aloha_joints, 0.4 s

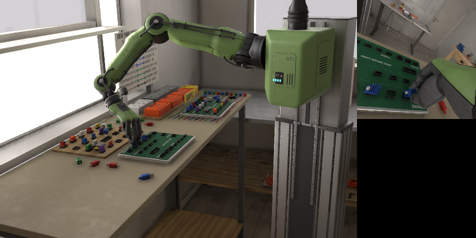R joints -53 121 76 65 49, 426 -420 49, 2 9 -100, 6 99 9, 2, tips 15 38 124, 24 61 126, 6 49 124, -10 43 55. Torso joints 690. Base. Camera 1311 617 545, -70 -65 -30, -67 74 -4
[-0.917, 2.116, 1.332, 1.142, 0.861, 0.02, 0.015, 0.038, 0.124, 0.024, 0.061, 0.126, 0.006, 0.049, 0.124, -0.010, 0.043, 0.055, 0.690, 0.000, 0.000, 0.000]

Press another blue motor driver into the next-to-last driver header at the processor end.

[-0.934, 2.115, 1.334, 1.114, 0.901, 0.00, 0.017, 0.048, 0.121, 0.022, 0.051, 0.122, 0.006, 0.047, 0.124, -0.010, 0.043, 0.055, 0.695, 0.000, 0.000, 0.000]
